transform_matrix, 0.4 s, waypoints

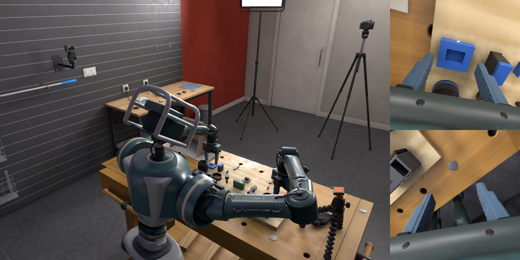R 417 -313 225, 0 0 -100, -31 -95 0, 64. L 615 298 72, -1 0 -100, 16 -99 0, 64. Base. Camera -499 -788 969, 61 68 -40, 74 -67 -1
right matrix: 0.950 -0.312 -0.003 0.417 -0.312 -0.950 0.002 -0.313 -0.003 -0.001 -1.000 0.225; gripper: 0.064
left matrix: 0.987 0.158 -0.009 0.615 0.158 -0.987 -0.001 0.298 -0.009 0.000 -1.000 0.072; gripper: 0.064
base: 0.000 0.000 0.000

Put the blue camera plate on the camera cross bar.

left matrix: 0.989 0.148 -0.005 0.616 0.148 -0.989 -0.001 0.299 -0.005 0.001 -1.000 0.040
